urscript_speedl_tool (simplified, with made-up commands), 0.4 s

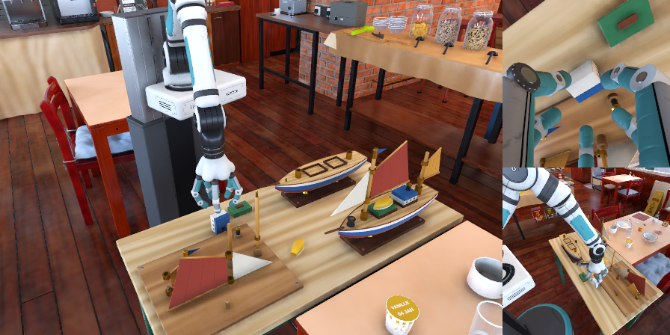R -107 621 854, 2 100 -3, 61 -4 -79, 62, tips 0 -39 147, 36 -12 146, 23 32 147, -23 31 146, -36 -12 146. Base. Camera 713, -1 51 86, 100 2 0

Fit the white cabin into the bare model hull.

speedl(in_tool([-0.004, -0.001, 0.022, 0.01, 0.02, 0.01]), a=5)
rq_move(154)
set_thumb([0.000, 0.000, 0.000])
set_index([0.000, 0.000, 0.000])
set_middle([0.000, 0.000, 0.000])
set_ring([0.000, 0.000, 0.000])
set_little([0.000, 0.000, 0.000])
set_base([0.000, 0.000, 0.000])
